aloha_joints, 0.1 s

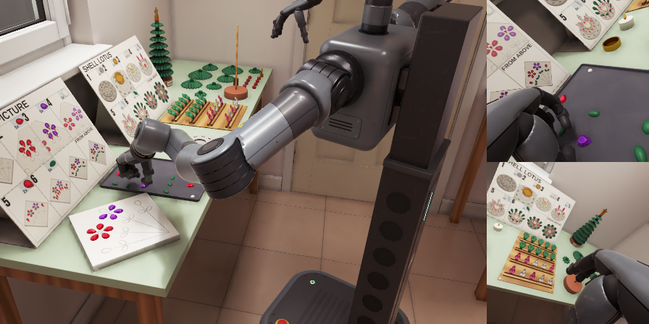R joints 69 131 -55 130 -71 56 -155, 419 -299 1096, 0 1 -100, 100 0 0, 96, tips 17 -13 122, 29 106 123, 6 107 125, -18 107 121. L joints 10 77 -36 116 41 -43 49, 539 323 790, -1 -7 -100, -100 7 0, 10, tips 17 -28 107, 26 -66 109, 6 -43 74, -13 -40 67. Torso joints 602. Camera -252 1021 1455, 46 -73 -50, -83 -55 3
[0.168, 1.336, -0.621, 2.028, 0.711, -0.744, 0.856, 0.11, 0.017, -0.028, 0.107, 0.026, -0.066, 0.109, 0.006, -0.043, 0.074, -0.013, -0.040, 0.067, 1.200, 2.291, -0.962, 2.263, -1.247, 0.977, -2.714, 1.00, 0.017, -0.013, 0.122, 0.029, 0.106, 0.123, 0.006, 0.107, 0.125, -0.018, 0.107, 0.121, 0.602]

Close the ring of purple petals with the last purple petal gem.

[0.211, 1.333, -0.658, 2.000, 0.795, -0.687, 0.728, 0.11, 0.017, -0.027, 0.108, 0.026, -0.065, 0.108, 0.006, -0.044, 0.074, -0.013, -0.040, 0.067, 1.201, 2.292, -0.962, 2.263, -1.245, 0.978, -2.714, 1.00, 0.017, -0.013, 0.122, 0.029, 0.106, 0.124, 0.006, 0.107, 0.125, -0.018, 0.107, 0.121, 0.602]
